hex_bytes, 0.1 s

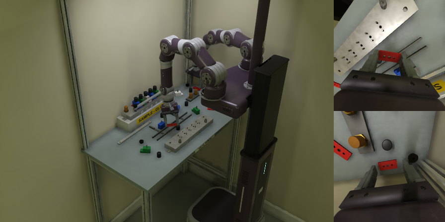R 203 1345 2326, 0 100 -1, -78 0 62, 72. L 26 1305 1802, 13 98 -14, -99 13 -2, 57. Base. Camera 1382, 0 56 83, 100 0 0

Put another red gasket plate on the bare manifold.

8008008008008008003BE7806CE7EB73B77F9DF7ED800800800
